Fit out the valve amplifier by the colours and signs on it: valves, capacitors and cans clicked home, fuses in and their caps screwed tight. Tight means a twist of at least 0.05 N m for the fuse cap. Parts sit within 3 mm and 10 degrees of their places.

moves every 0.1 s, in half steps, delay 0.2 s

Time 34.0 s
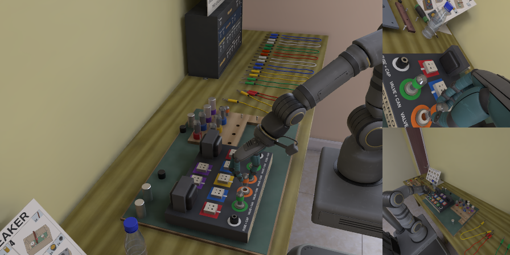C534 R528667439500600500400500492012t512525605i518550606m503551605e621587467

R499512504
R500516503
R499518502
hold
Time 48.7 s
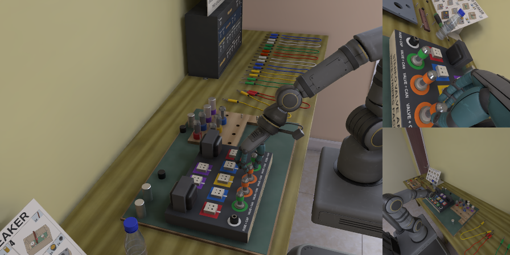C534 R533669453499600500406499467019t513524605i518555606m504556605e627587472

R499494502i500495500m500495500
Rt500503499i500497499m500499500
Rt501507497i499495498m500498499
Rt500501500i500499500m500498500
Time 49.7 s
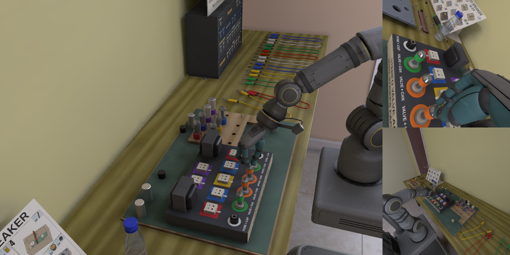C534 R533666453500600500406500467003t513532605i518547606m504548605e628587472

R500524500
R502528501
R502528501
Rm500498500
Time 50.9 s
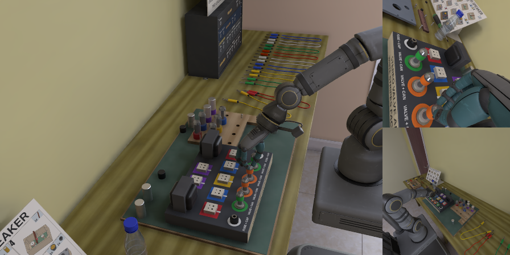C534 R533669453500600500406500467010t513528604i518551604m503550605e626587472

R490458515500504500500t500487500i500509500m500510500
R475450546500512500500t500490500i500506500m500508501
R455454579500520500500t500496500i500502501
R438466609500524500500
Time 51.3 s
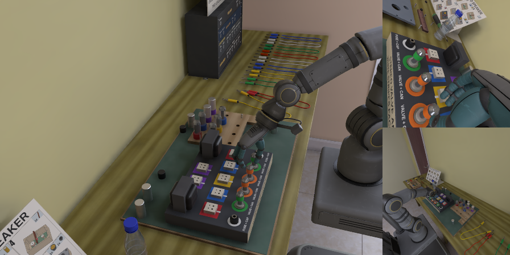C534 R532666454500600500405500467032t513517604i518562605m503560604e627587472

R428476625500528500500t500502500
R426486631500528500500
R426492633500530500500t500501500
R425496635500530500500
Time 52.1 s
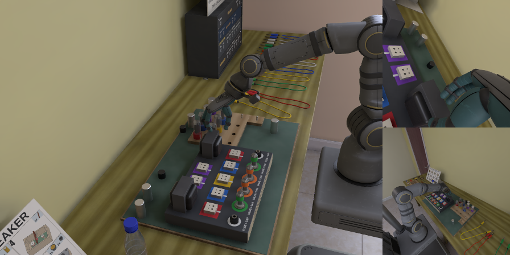C534 R511659490501600499400501496034t513516604i517563606m503563605e609587472

R431522624502528501500e401538519
R444530599502524501500
R461534572502518501500
R477526541500512503500
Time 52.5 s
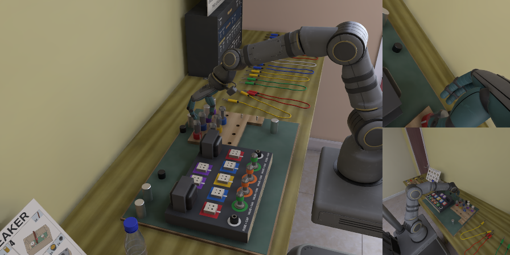C534 R500662511501600500401501511034t513516604i517563606m503563605e594591475

hold
R495506509
hold
hold
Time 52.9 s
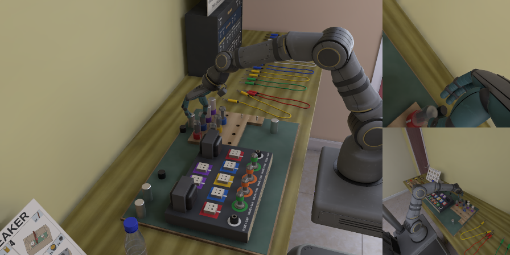C534 R496665517500600500402500518034t513516604i517563606m503563605e586595477

hold
hold
hold
R501500498
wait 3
R500516500
R500534500t500502500i500496500m500498500
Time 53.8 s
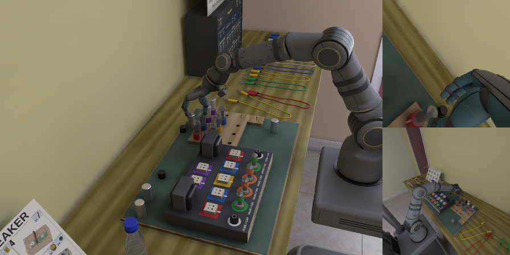C534 R496666517500600500402500518034t513516604i517563606m503563605e586595477

R499550502t500504500i500494500m500496500
R499554502i500494500m500496500
R500542503t500504500i500494499m500496500
Rt500504500i500494499m500496500
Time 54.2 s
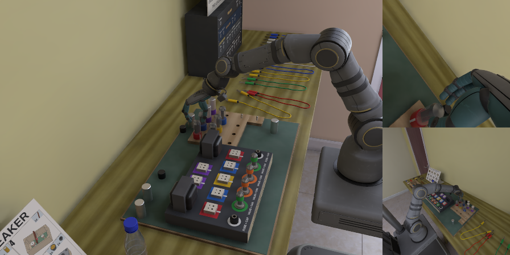C534 R496672517500600500402500518027t513519604i517558606m503560605e584597478

Ri500494500m500496500
Rt500499500i500501500m500496500
R500502500m500495500
Rt500502500i500498500m501500500
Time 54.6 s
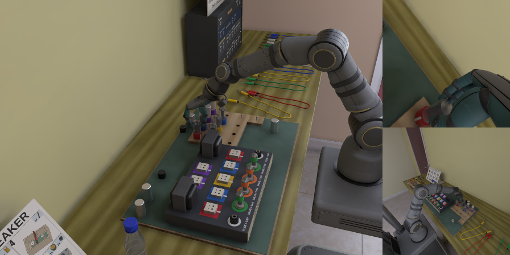C534 R496675517499600500402499518022t513520604i518554606m503556605e584597478

Rt500508499i500494499
Rm500501500
R500496500m500499500
R500478500t501507498m500498499
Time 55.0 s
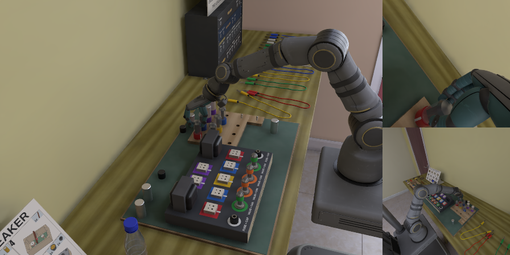C534 R496675517500600500402500518022t513520605i518554606m504555605e583597478

R500454497500498500500t501508498i500494498m500497499
R501420483500492500500t501509498i500493498
R504396464500486500500m500497499
R505386437500482500500t501510498i499493498
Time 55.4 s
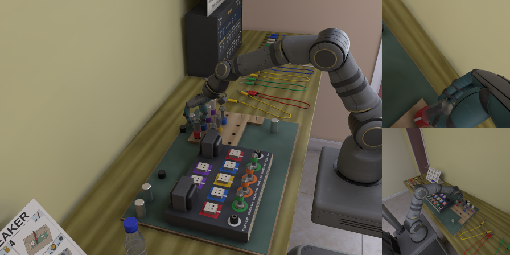C534 R496671517500600500402500517021t512521604i518554605m504555605e584597478

R507390413500480500500t502511498i499492498m500496499
R510406391501480498500t502512498
R512422375500480497500
R511440364498480499500t501512497
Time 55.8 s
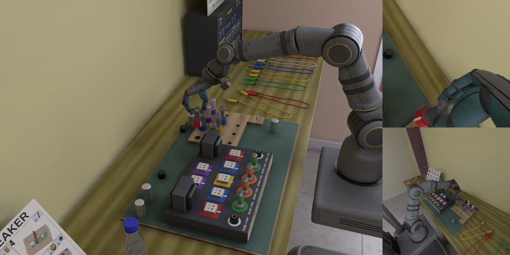C534 R496654507499600500400499508020t513521604i518553605m503555605e591593475

R512452357498480499500
R512466354500480500500
R514478351500480500500
R514490351500478500500
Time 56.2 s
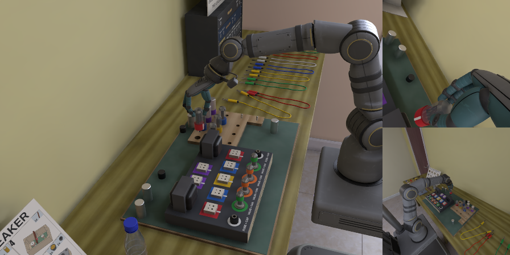C534 R498644483500600500400500496020t513521605i518554606m503555605e600589470

R513498350500478500500
R513508350498478499500
R513514350498480499500
R513524352498480499500
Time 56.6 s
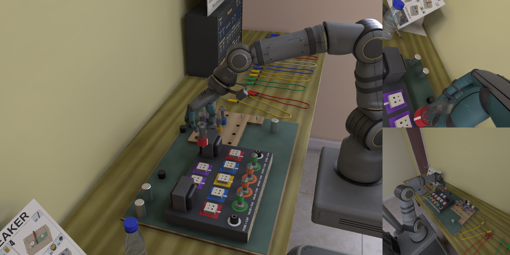C534 R500643462500600501401500486020t513521605i518554606m503555605e603588468

R513534355499480502500
R513548362499480502500
R512558375499480502500
R510566407500482500500
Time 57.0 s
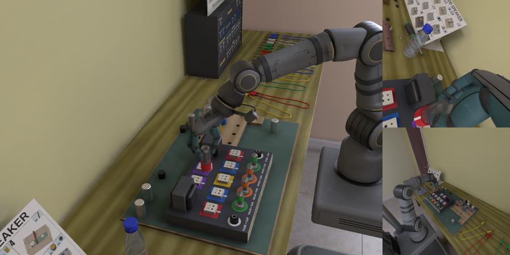C534 R502647439500600500403500475020t513521605i518554606m503555605e603588465

R506562440500486500500
R503546471
hold
hold
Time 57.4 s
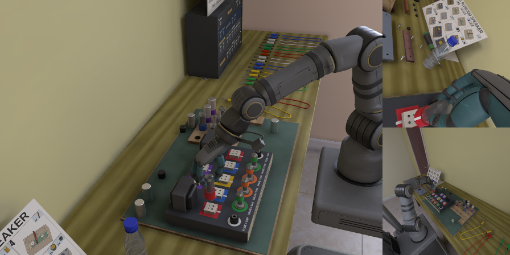C534 R504657424500600501406500467020t513521605i518554606m503555605e599590461

hold
hold
hold
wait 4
R502502504502502501500
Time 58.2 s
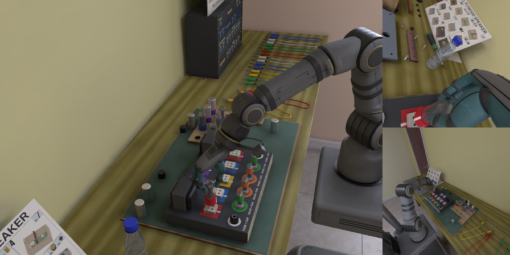C534 R504659423500600500406500466020t513521605i518554606m503555605e598590460

R502504504502502504500
R502510504
R500512503502502501500
R500516503
R500516503
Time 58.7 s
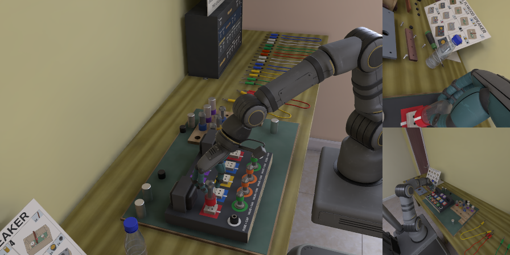C534 R504661423498600501406499467020t513521605i518554606m503555605e599590460

R500516503
R500516503
hold
hold
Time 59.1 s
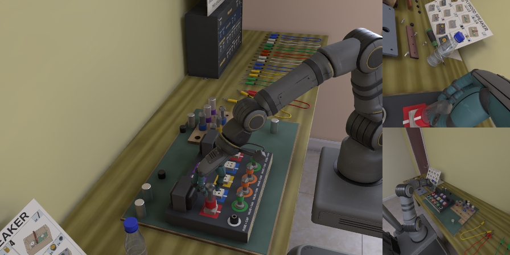C534 R504663424499600502406499467020t513521605i518554606m503555605e598590460

hold
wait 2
Rt500508498i500493498m500497499
Rt500503500i500498500m500499500
R500498500t500499500i500501500m500501500
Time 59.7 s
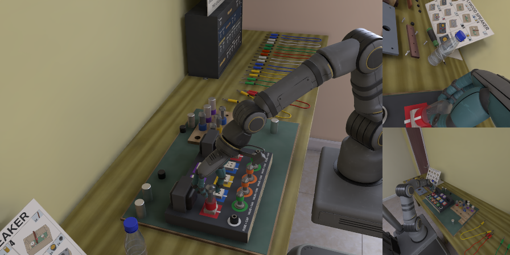C534 R504664424499600502406499467020t513521605i518554606m503555605e598590460

R500496500t500499500i500502500m500502500
R499494502t500498500i500502500m500502500
R500488503t500498500i500502500m500503500
R500466503498500499500t500496500i500504500m500504500
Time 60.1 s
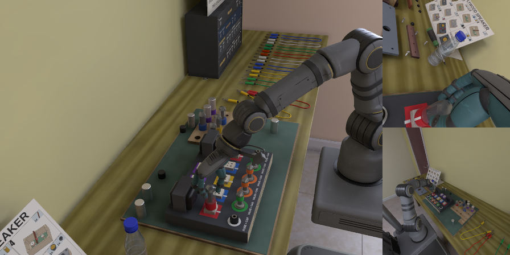C534 R504664423499600502406500467024t513519605i518555606m503556605e598591460

R503448505497500497500
R519454511t500499500i500504500
R536472517t500501500
R537496515498500499500
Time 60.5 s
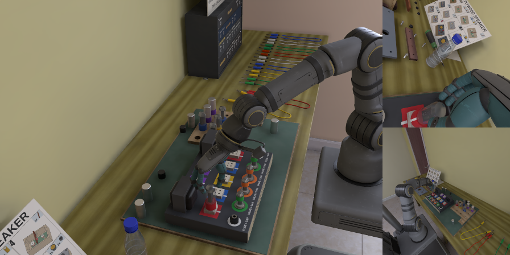C534 R504659424500600501406500467031t513516605i518559606m503560605e599590460

R525510510
R511516506t500501500
R503518503
R500522503
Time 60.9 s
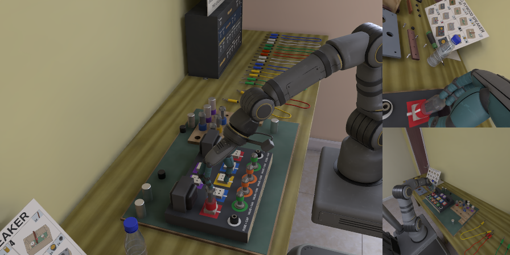C534 R509658425500600500406500467031t513517605i518561606m503561605e603588463

R500526503i499500500
R500528503
Ri499500500
hold
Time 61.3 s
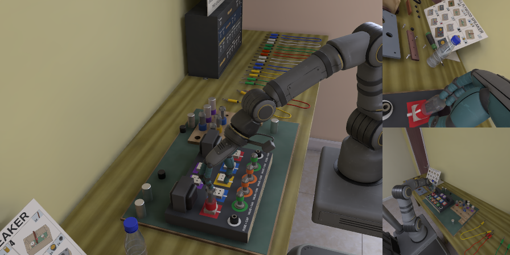C534 R509658425498600499406498467030t513518605i518561605m503560605e603588463

Rm501501501
R502524504
Rm501502501
R502520504t500498500i499502500m501504501
R502502504m501505501
R502480510
R502458538i500502501m501504502
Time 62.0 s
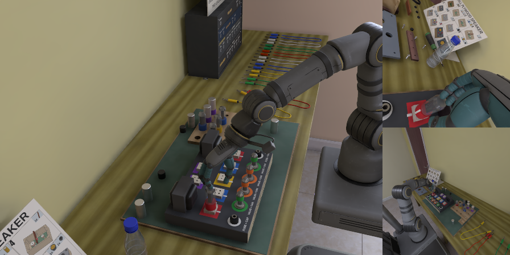C534 R509658425498600499406497467031t513517605i518561605m503561604e604588463

R505438572i500501501
R510442610i501500500m500499500
R511456631m499498499
R513474644
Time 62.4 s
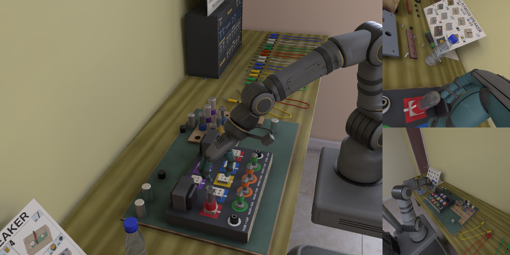C534 R510654430500600500406500467036t513516605i517564606m504565606e606588465

R511486650
R513494651
R514500652
R514500652
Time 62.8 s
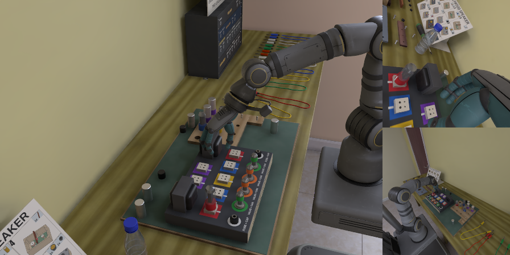C534 R511648451500600500406500467034t513516605i518563605m503563605e612587469

R514500652
R511500652500500500500
R511500652
R513504651
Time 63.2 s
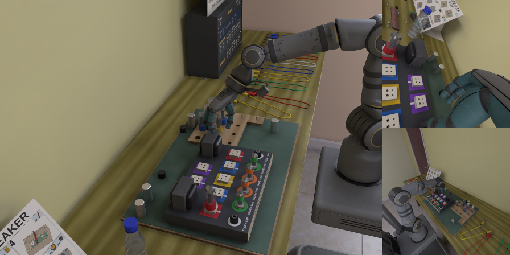C534 R514648477500600500406500467034t513516605i518563605m503563605e612587472

R513508651e445512509
R513514651e433516512
R513520651e422522519
R512528648e418530530
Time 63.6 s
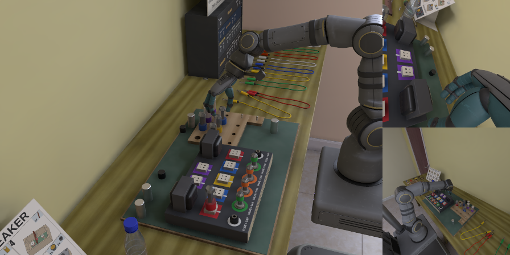C534 R515649498500600499405500467034t513516605i518563605m503563605e607587473

R514538646e417536543
R513552638e420544553
R512562624
R509568593
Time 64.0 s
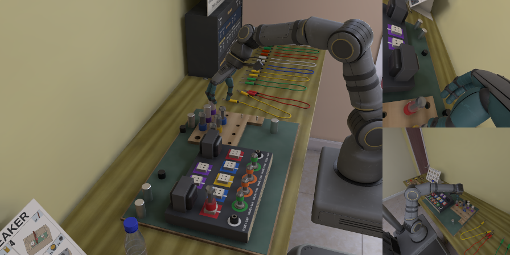C534 R518653524500600500406500467034t513516605i518563605m503563605e591593479

R506566559
R503548531
hold
hold
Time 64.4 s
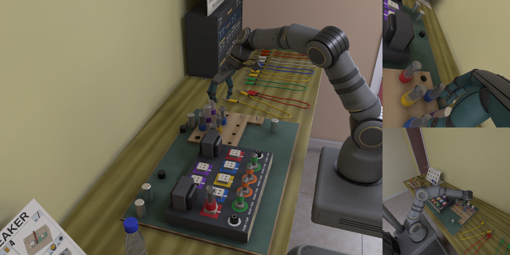C534 R519662537500600499406500467034t513516605i518563605m503563605e584598485

hold
hold
hold
hold
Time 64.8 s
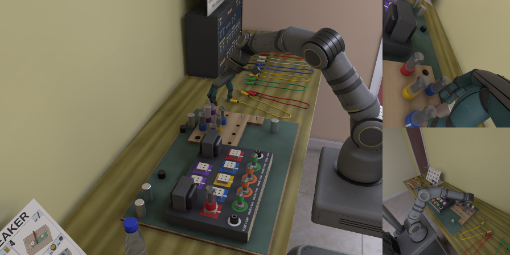C534 R519666539500600500406500467034t513516605i518563605m503563605e583599487

hold
R501500498
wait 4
R500516500
R500534500t500503500i500498500m500497500
R500550500t500505500i500496500m500495500
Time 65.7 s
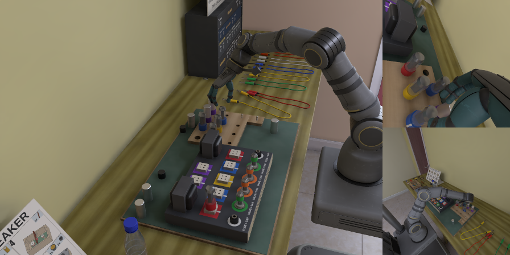C534 R519666538500600500406500467034t513516605i518563605m503563605e583599487

R500554500t500505500i500496500m500495500
R500542500t500505500i500496500m500495500
Rt500505500i500496500m500495500
Rt500499500i500496500m500495500
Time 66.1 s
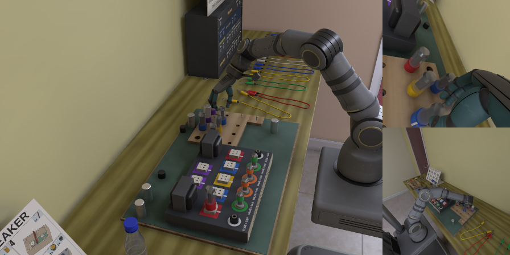C534 R519672538500600500406500467027t513520605i518560605m503559605e582600487

Rt500499500i500496500m500499500
Rt500504499i500499500
Rt500510497i500499499m500499499
Rt501514497i500497499m500497499
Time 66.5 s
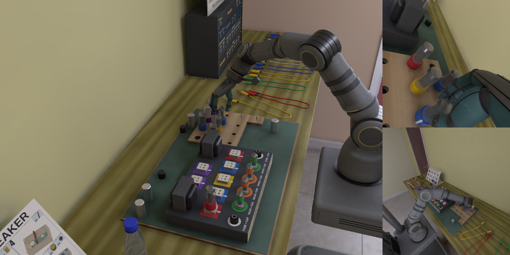C534 R519675538500600500406500467023t513520605i518556605m503555606e582601488

Ri499495499
R499496502t501510498i499494499
R499478502m500495498
R498452499500502500500
